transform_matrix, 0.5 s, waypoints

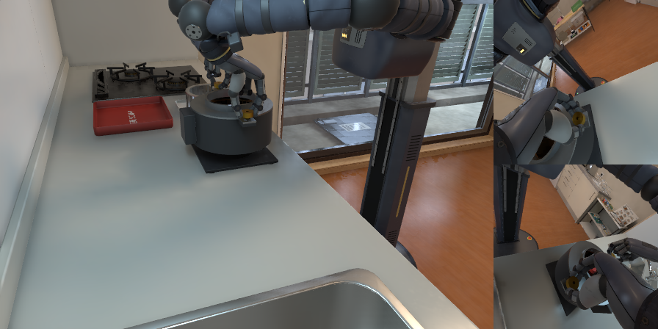R 522 -19 162, 0 0 -100, -58 81 0, 20, tips 16 30 123, 23 66 125, 6 64 125, -10 40 63, -21 39 57. L 519 216 161, 0 1 -100, 96 27 0, 19, tips 13 -29 124, 24 -64 125, 6 -64 124, -10 -41 64, -21 -39 58. Base. Camera 785 979 454, -29 -83 -47, -95 32 2
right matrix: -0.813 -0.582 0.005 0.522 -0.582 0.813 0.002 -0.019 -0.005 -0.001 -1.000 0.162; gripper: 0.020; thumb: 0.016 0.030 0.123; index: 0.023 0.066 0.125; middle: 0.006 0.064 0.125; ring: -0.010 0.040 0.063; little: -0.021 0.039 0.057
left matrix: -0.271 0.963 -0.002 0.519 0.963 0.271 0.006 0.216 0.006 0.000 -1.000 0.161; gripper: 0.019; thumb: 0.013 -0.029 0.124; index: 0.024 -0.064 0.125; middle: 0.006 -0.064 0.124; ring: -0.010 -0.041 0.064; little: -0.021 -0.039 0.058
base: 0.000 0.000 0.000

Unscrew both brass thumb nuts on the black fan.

right matrix: 0.152 -0.988 0.004 0.521 -0.988 -0.152 0.004 -0.019 -0.004 -0.004 -1.000 0.162; gripper: 0.004; thumb: 0.017 0.050 0.116; index: 0.022 0.054 0.122; middle: 0.005 0.052 0.120; ring: -0.010 0.040 0.058; little: -0.021 0.040 0.053
left matrix: -0.981 0.193 -0.004 0.518 0.193 0.981 0.002 0.217 0.004 0.001 -1.000 0.161; gripper: 0.004; thumb: 0.018 -0.051 0.117; index: 0.022 -0.052 0.121; middle: 0.005 -0.056 0.120; ring: -0.010 -0.041 0.058; little: -0.021 -0.039 0.054
base: 0.000 0.000 -0.001
